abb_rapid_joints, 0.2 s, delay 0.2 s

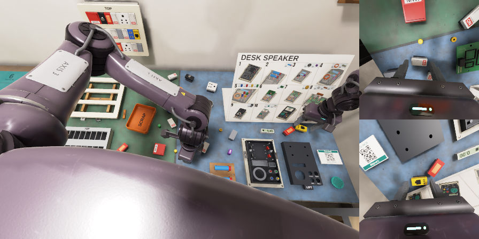R joints 73 39 -98 44 -67 4 103, 573 -397 49, 0 0 -100, 9 100 0, 56. L joints 76 19 -115 109 -66 -22 84, 310 42 49, 0 0 -100, 100 -7 0, 56. Torso joints 842. Base. Camera 117 18 713, 44 14 -89, 30 -95 0
T_ROB_R: MoveAbsJ [72.7,38.6,-98.5,44.1,-66.6,4.0,102.6], vmax, fine, tool0;
T_ROB_R: g_MoveTo 55.6;
T_ROB_L: MoveAbsJ [76.5,18.5,-115.3,108.7,-65.7,-21.5,84.5], vmax, fine, tool0;
T_ROB_L: g_MoveTo 55.6;
Set_torso [841.7];
Set_base [0.0,0.0,0.0];

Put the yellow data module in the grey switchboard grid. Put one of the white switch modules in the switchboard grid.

T_ROB_R: MoveAbsJ [70.8,36.8,-98.9,41.1,-64.6,4.7,101.8], vmax, fine, tool0;
T_ROB_L: MoveAbsJ [74.9,17.6,-116.8,106.0,-63.5,-22.4,82.4], vmax, fine, tool0;
Set_torso [843.3];
Set_base [-0.2,0.1,0.0];
